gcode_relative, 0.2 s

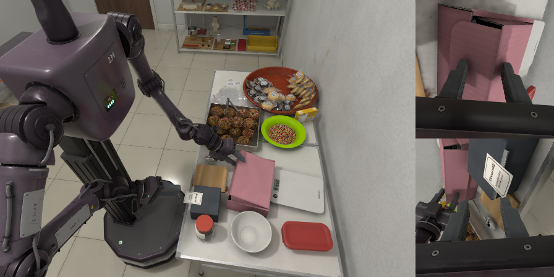R 293 -90 140, 74 41 -54, -47 -26 -84, 39. L 504 121 105, 71 4 -71, 71 4 71, 42. Base. Camera 539 -483 971, -17 62 -77, 97 23 -3

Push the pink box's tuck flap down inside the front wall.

T1 G91 G1 X-5.9 Y0.8 Z-11.3 A6.5 B2.6 C-0.8 S38.6
T2 G91 G1 X0.0 Y0.0 Z0.0 A0.0 B0.0 C0.0 S41.6
